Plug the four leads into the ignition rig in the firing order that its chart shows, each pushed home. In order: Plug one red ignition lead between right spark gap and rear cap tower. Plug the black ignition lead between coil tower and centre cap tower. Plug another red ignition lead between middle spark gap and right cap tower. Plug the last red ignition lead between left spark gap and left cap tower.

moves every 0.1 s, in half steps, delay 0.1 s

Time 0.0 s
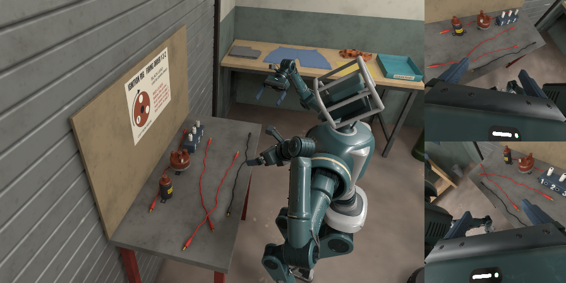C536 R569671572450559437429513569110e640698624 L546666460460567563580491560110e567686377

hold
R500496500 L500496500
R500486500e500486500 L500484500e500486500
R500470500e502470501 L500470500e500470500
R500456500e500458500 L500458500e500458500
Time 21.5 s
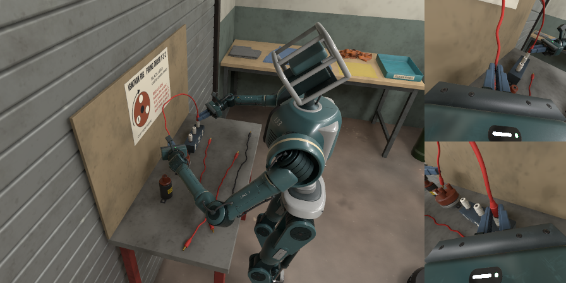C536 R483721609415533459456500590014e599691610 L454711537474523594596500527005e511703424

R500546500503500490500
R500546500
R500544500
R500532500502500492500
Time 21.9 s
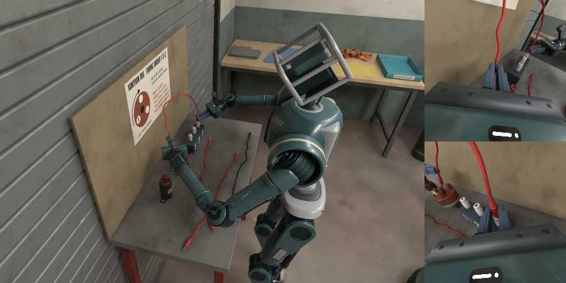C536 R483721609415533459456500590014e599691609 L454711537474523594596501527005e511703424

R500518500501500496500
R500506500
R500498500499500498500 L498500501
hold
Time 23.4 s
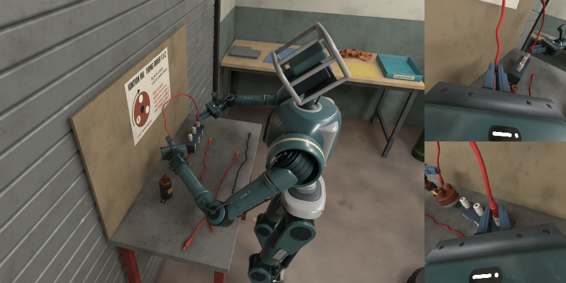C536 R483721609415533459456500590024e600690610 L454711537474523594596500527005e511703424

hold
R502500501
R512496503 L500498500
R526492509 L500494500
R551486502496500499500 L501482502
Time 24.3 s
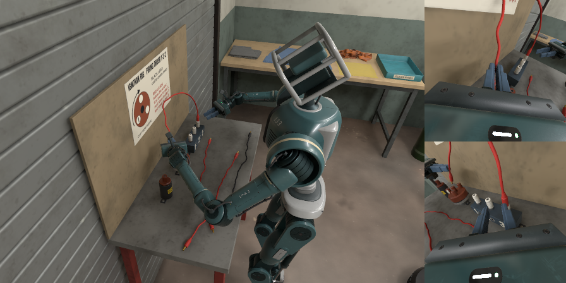C536 R495715603417532454454508589028e612683612 L454706538474523594596500527005e509701424

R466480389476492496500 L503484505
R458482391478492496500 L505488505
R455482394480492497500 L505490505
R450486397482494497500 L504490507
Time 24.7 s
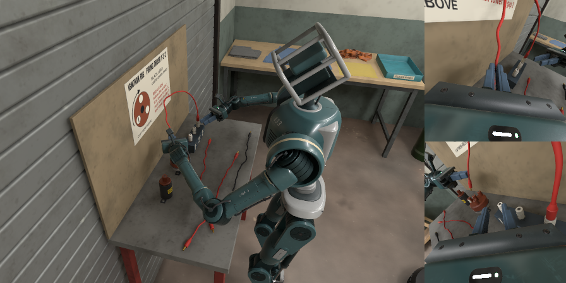C536 R488711580421525445450525583028e604687611 L455703539474523594596500527005e508700424

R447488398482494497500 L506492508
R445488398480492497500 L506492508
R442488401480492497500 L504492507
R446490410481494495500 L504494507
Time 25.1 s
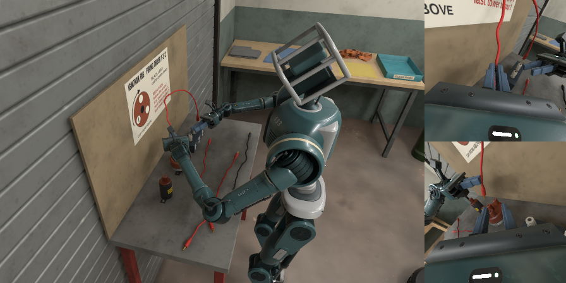C536 R477708558424519438447537576028e589694608 L456701541474523594596500527005e508699425

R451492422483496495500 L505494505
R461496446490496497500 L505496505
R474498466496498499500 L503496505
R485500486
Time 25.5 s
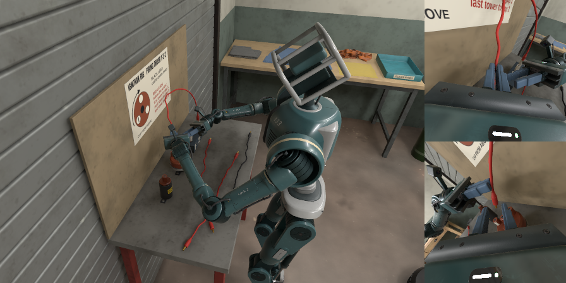C536 R467707543427515433446546570028e578697603 L457700542474523594596500527005e508699426

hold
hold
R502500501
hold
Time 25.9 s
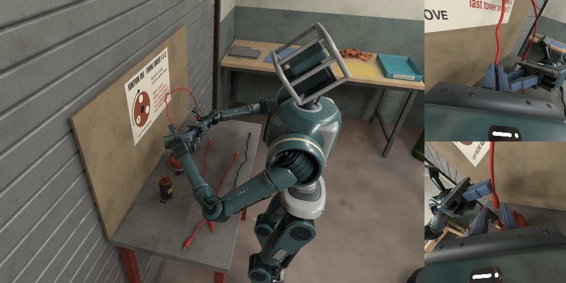C536 R466707542427514434446547570028e577697603 L457700542474523594596500527005e508699426

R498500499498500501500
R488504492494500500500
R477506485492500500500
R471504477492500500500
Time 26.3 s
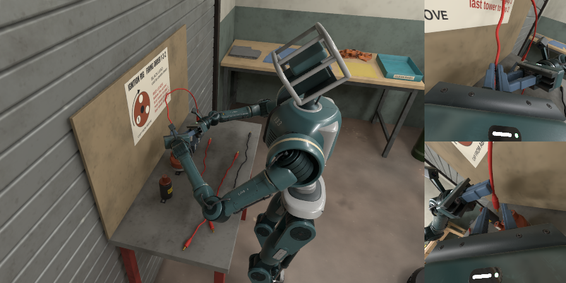C536 R464708541427512433446549568028e575700600 L457700542474523594596500527005e508699426

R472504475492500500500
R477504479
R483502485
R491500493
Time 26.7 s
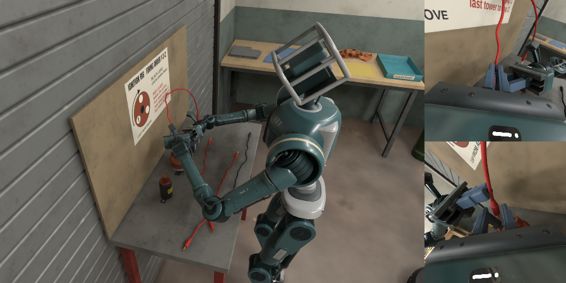C536 R459708536427509433446551566028e570702595 L457700542474523594596500527005e508699426

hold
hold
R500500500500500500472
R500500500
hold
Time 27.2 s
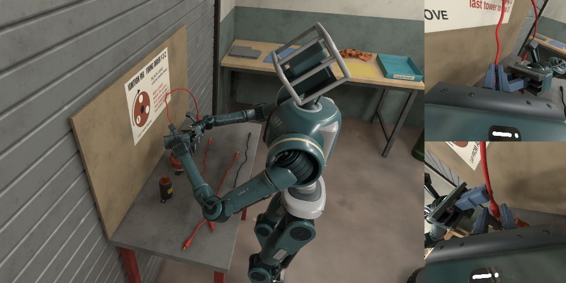C536 R458708536427509433446551566019e570702595 L457700542474523594596500527005e508699426

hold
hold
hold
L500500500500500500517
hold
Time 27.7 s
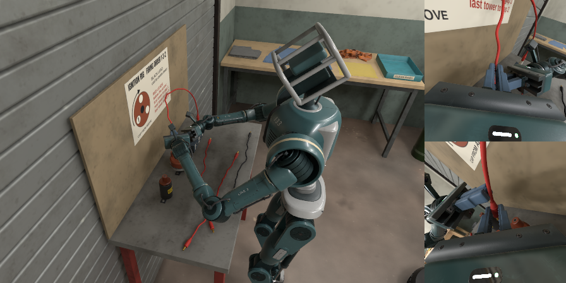C536 R458708536427509433446551566014e570702595 L457700542474523594596500527009e508699426

hold
hold
L501500496
R500500500504500501500 L504496485
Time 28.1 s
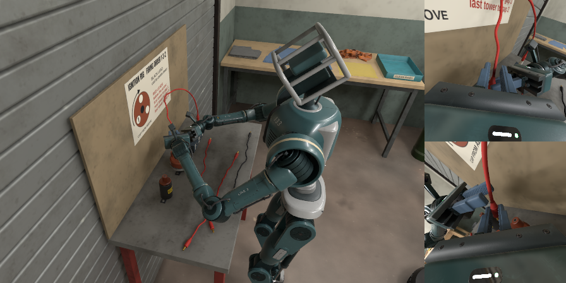C536 R458708536427509433446551566014e570702595 L457700542474523594596500527022e508699426

R498500501508502502500 L510494470500500500510
R496498501513502504500 L518492451
R496500501519500505500 L522492444
R495502503523500506500 L521494454
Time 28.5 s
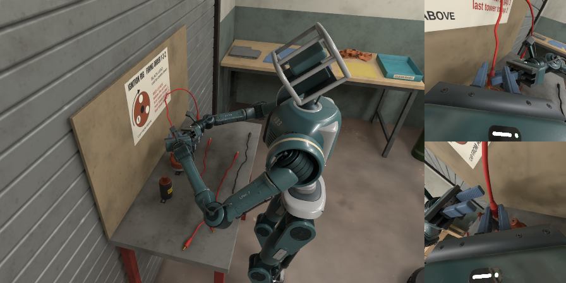C536 R458708536426514434445544571014e569699597 L460698533473523594596500527032e510700417

R495506505523500506500 L521500470
R493506504523500508500 L520500479
R493504504523500508500 L520500481
R493504502523500506500 L519500478
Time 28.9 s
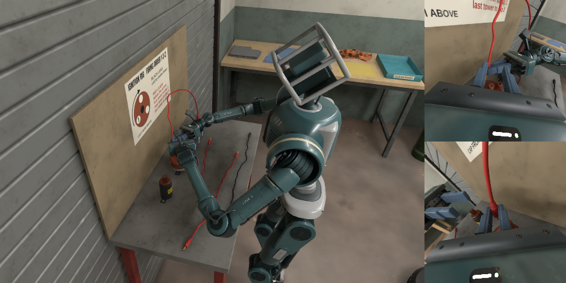C536 R456710537425520437443528577014e566694600 L464698527473523594596500527032e513701410

R493506502525500507500 L520502479
R493506502525500509500 L520502479
R495504503523500508500 L520502481
R495504503521500506500 L518502480
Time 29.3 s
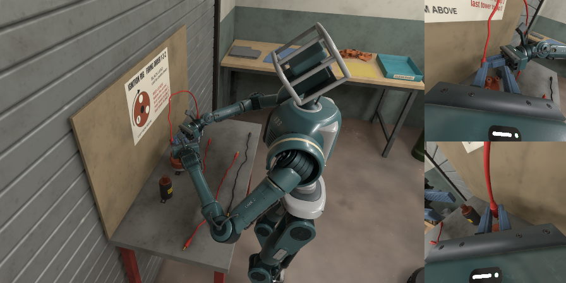C536 R455711537424527441442511581014e563688603 L469698523474523594596500527032e516702405

R495502503519500505500e485470508 L516500481
R495502503513500504500 L510500486
R498502501510500503500 L507500491
hold
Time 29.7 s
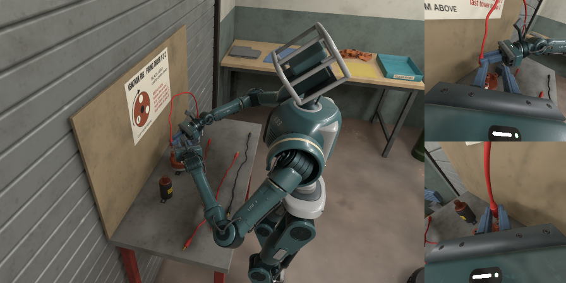C536 R454711538423531445442500581014e561684604 L471698520474523594596500527032e518702402

R500500500
hold
hold
R503508497
R506514493
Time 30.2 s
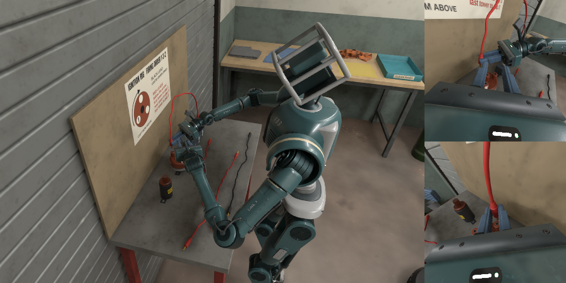C536 R454711538423531445442499581014e561684604 L471698519474523594596500527032e518702402

R506516493
R503516497
R501516498
R500516500
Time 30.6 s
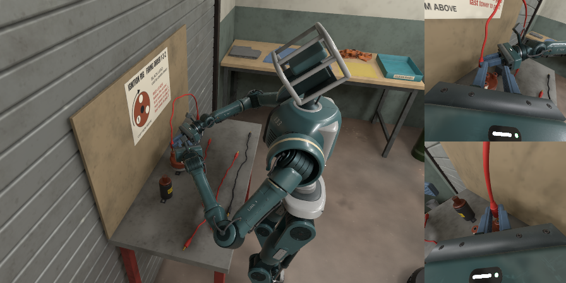C536 R455715537423531445442499581014e562686603 L471698519474523594596500527032e518702402

R499510498
R497504497
R499504496
R503502497
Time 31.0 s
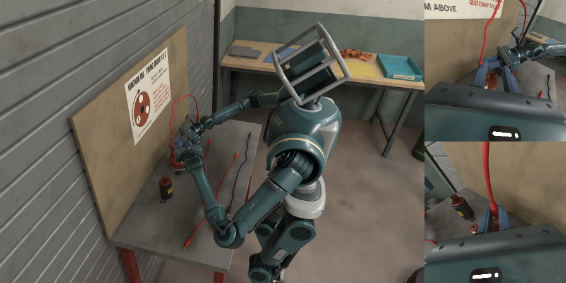C536 R455717537423531445442499581014e562686603 L471698520474523594596500527032e518702402

R504504501
R503504505
R501504504
R496506505
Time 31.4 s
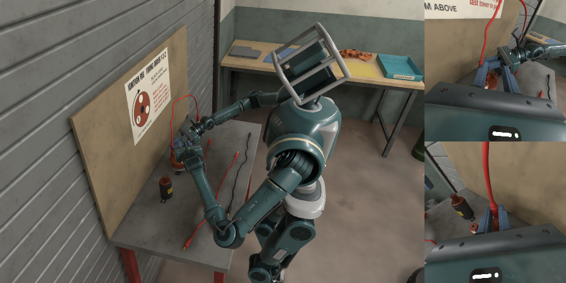C536 R455717537422530445442499581014e562686603 L471698519474523594596500527032e518702402

R497514503501500498500
R500522500501500498500
R500530500503500497500
R500534500504500495500
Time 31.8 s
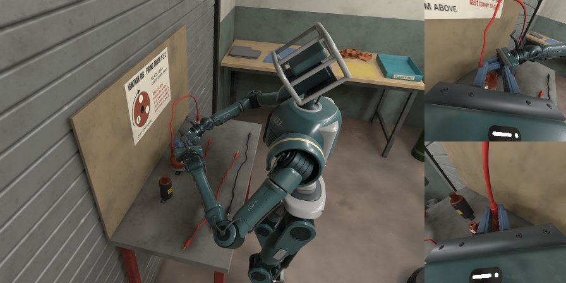C536 R455720537423531445442500581014e561687602 L471698519474523594596500527032e518702402

R500542500506500493500
R500548500507500491500
R499548502
R499546502
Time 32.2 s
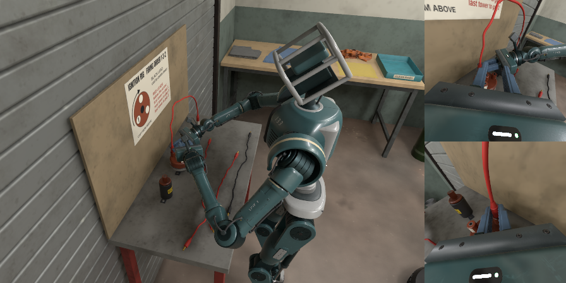C536 R455720537423531445442499581014e561687602 L472698519474523594596501527032e518702402

R499534502504500493500e494500498
R500520500501500496500
R500510500
R500502500501500498500
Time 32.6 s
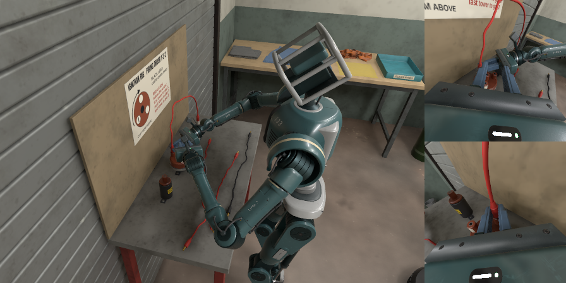C536 R455720537423531445442499581014e561686602 L471698519474523594596500527032e518702402

R500500500
hold
hold
R500498500
R500496500
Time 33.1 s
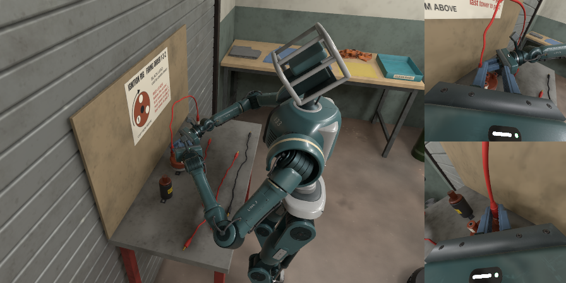C536 R455720537423532445442500581014e561686602 L471698519474523594596500527032e518702402

hold
hold
hold
hold
R500494500
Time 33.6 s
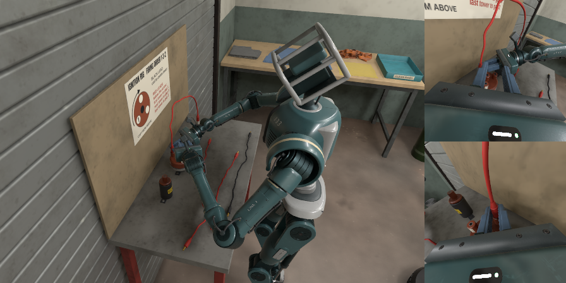C536 R455720537423532445442500581014e561686602 L471698519474523594596500527032e518702402

R500492500
hold
hold
R500492500499500502510
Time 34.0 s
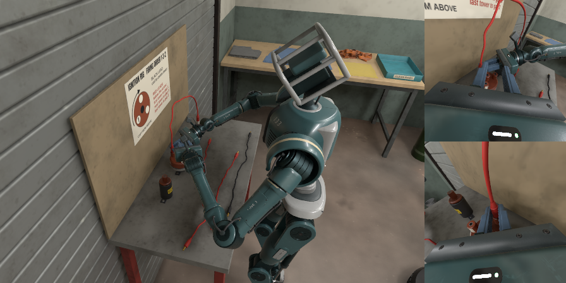C536 R455720537423532445442500581014e561686602 L471698520474523594596500527032e518702402

hold
hold
hold
R503506503
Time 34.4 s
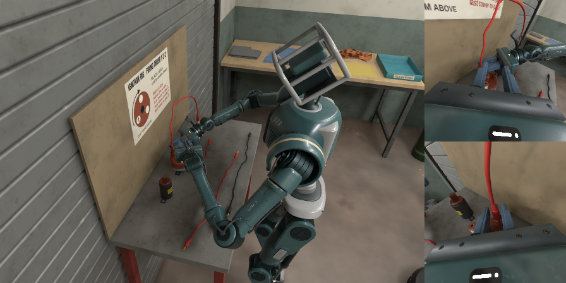C536 R455719537422531445442499581024e561686602 L471698519474523594596500527032e518702402

R514502510
R528496518501500498536
R553488525
R574480527
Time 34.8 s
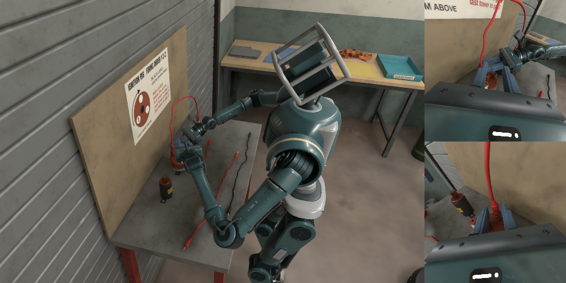C536 R461718540423532445442500581037e567685606 L471698519474523594596500527032e518702402

R577474513498498499500
R568470496
R546476490500500500500
R527486493
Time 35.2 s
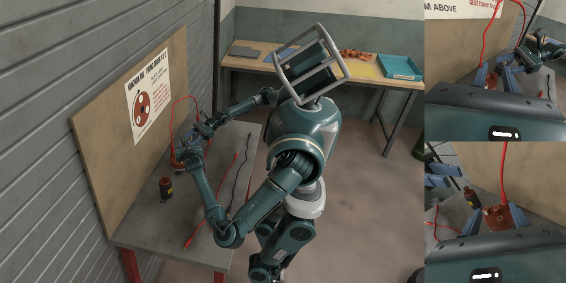C536 R475712541423532445442500581060e580686611 L471698519474523594596500527032e518702402

R511492497
hold
hold
hold
hold
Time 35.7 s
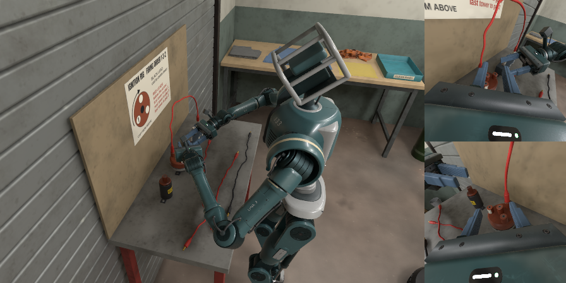C536 R476711541423532445442500581060e581686611 L471698519474523594596500527032e518702402

hold
R501504498
hold
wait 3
B494496500
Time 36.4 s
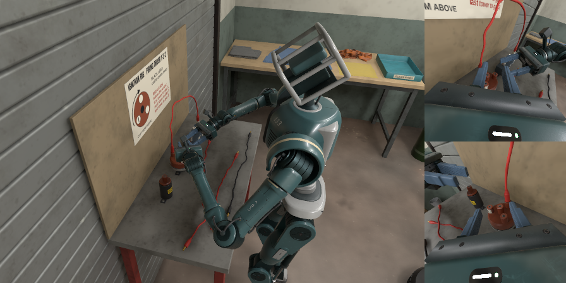C536 R476712541423532445442500581060e582686610 L471698519474523594596500527032e518702402

B482489500
R504500501 B469481500
R508498502499500502500 B459474499
B453470499
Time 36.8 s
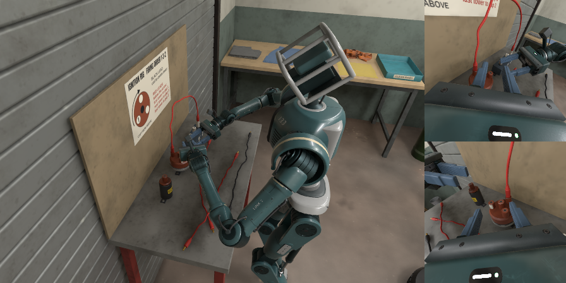C536 R486712544423532445442500581060e594687615 L481698523474523594596500527032e530702406

B451470499
B454472500
B461476500
L498502499 B472483500
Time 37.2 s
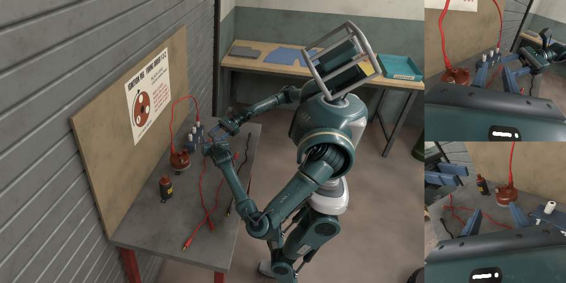C536 R509712551423531445442500581060e616687621 L504698530474523594596500527032e552702413

B485491500
hold
hold
hold
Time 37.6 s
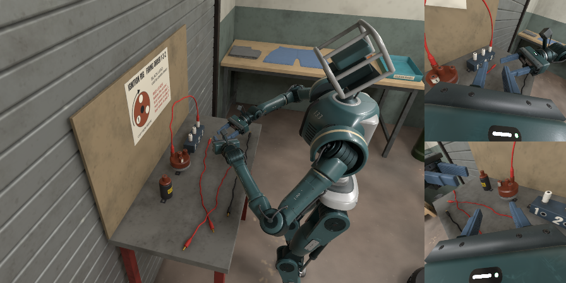C536 R515712553423531445442500581060e621687623 L510698532474523594596500527032e556702414

hold
hold
hold
R500500500500500500472
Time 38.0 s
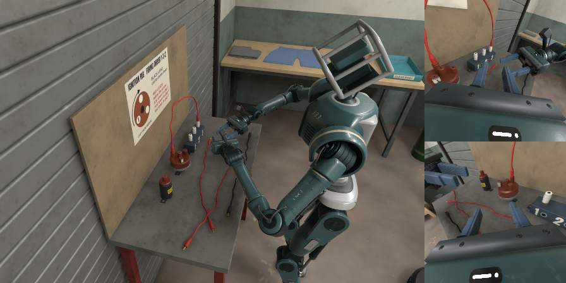C536 R515712553423531445442500581060e621687623 L510698532474523594596500527032e556702414

R505502505505498497500 L502504494494500500500
R509506511510496494500 L503508488487502501500
R516512519517494490500 L506516479479504500500
R522516527525492486500 L509524469470506502500
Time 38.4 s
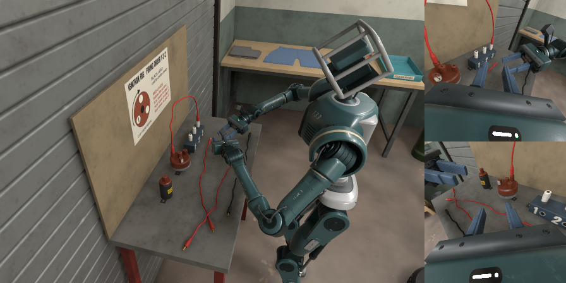C536 R516713555425536445440497580034e621683625 L510700530474528592597502526032e555700412

R528518535530492483500 L511528461464506502500
R533518538530492481500 L510528455462506502500
R536520541531490479500 L511530451462506502500
R537520546532490482500 L511532447462506502500
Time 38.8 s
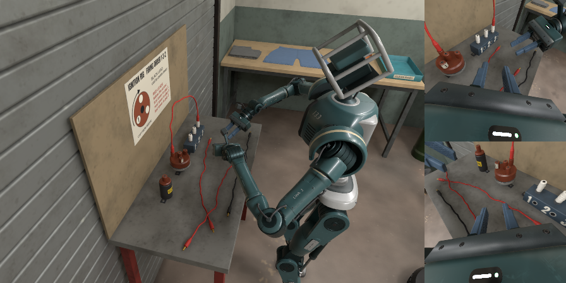C536 R523716562434556450435489575032e623675628 L513705522478551583597510520032e553693408

R539520546532490482500 L511532445462506502500
R539518548530490481500 L512532443462506502500
R540520551530490481500 L514530442465506501500
R542520551530490481500 L512532441463506500500
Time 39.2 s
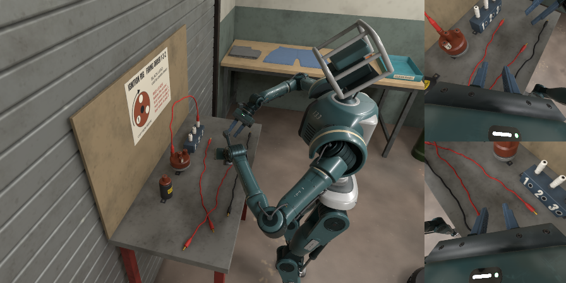C536 R531720572446574461427482566032e626670630 L515712510480571567598516512032e552687403

R542520551532490482500 L512532441462506502500
R539518552532490482500 L512530441462506502500
R539518552530492481500 L513530439462506502500
R540518551530492481500 L513530439462506502500
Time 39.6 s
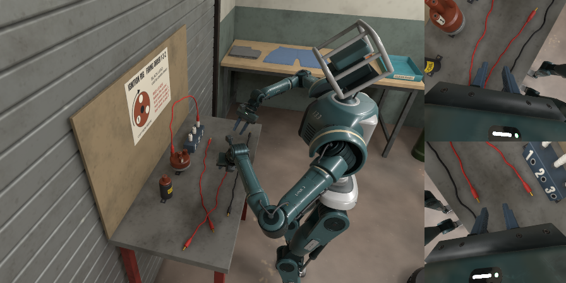C536 R540725583459588476420478556032e628667631 L518719497482587546598519503032e551683401

R540518551530490481500 L510530441462506502500
R540518551530490481500 L510528443462506502500
R537516548532490482500 L511528445462506502500
R535516545532490482500 L509528446462506502500
